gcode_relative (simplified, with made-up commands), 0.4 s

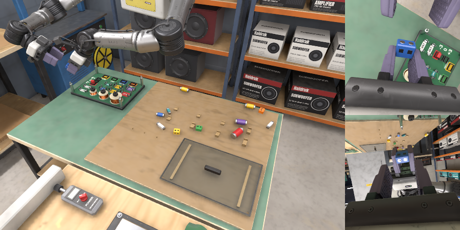R 582 -38 253, -39 68 -61, -87 -50 0, 41. L 551 17 211, 31 -53 -79, -86 -51 0, 25. Base. Camera 1029 918 744, -60 -46 -66, -60 80 0

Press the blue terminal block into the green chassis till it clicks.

T1 G91 G1 X-3.6 Y7.4 Z-6.0
T2 G91 G1 X0.0 Y0.0 Z0.0 A0.0 B0.0 C0.0 S0.0
